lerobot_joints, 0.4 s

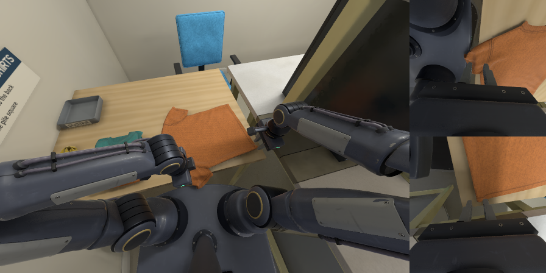R joints 8 -9 5 131 -22 52 -91, 301 -261 72, 13 3 -99, 98 17 14, 26. L joints -53 -2 5 136 -15 55 166, 195 45 92, 11 -12 -99, 98 17 9, 25. Torso joints 386. Base. Head -5 58. Camera 39 -6 585, 53 -5 -85, -9 -100 0
{"right_j1.pos": 7.5, "right_j2.pos": -9.2, "right_j3.pos": 4.8, "right_j4.pos": 130.9, "right_j5.pos": -22.0, "right_j6.pos": 51.5, "right_j7.pos": -91.2, "right_grip.pos": 23, "left_j1.pos": -53.2, "left_j2.pos": -1.8, "left_j3.pos": 5.3, "left_j4.pos": 136.1, "left_j5.pos": -14.7, "left_j6.pos": 54.6, "left_j7.pos": 166.4, "left_grip.pos": 23, "t1.pos": 386.1, "forward.pos": 0.0, "left.pos": 0.0, "turn_left.pos": 0.0, "pan.pos": -4.9, "tilt.pos": 58.0}

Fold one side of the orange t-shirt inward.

{"right_j1.pos": 6.4, "right_j2.pos": -4.2, "right_j3.pos": 6.5, "right_j4.pos": 125.6, "right_j5.pos": -22.6, "right_j6.pos": 54.6, "right_j7.pos": -89.0, "right_grip.pos": 26, "left_j1.pos": -49.3, "left_j2.pos": 0.9, "left_j3.pos": 1.6, "left_j4.pos": 131.5, "left_j5.pos": -14.9, "left_j6.pos": 56.9, "left_j7.pos": 146.4, "left_grip.pos": 26, "t1.pos": 386.2, "forward.pos": 0.0, "left.pos": 0.1, "turn_left.pos": 0.0, "pan.pos": -4.9, "tilt.pos": 58.0}
